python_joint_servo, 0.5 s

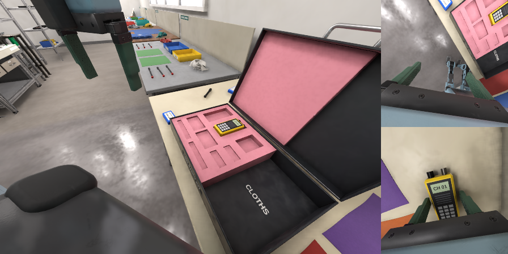R joints -21 114 24 59 119 -72 -62, 475 -681 27, -1 -1 -100, 66 -75 0, 70. L joints 23 134 41 113 140 -93 45, 366 276 321, 0 0 -100, 0 -100 0, 110. Torso joints 340. Base. Head 25 44. Camera 210 34 423, 65 30 -70, 42 -91 0
right.servo_j([-0.372, 1.983, 0.420, 1.034, 2.070, -1.258, -1.076])
right.gripper.move(0.070)
left.servo_j([0.395, 2.335, 0.724, 1.979, 2.447, -1.625, 0.787])
left.gripper.move(0.110)
torso.move(0.340)
base.move(0.000, 0.000, 0.000)
head.move(0.434, 0.777)

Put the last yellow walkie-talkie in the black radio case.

right.servo_j([-0.359, 1.982, 0.417, 1.038, 2.065, -1.266, -1.073])
right.gripper.move(0.045)
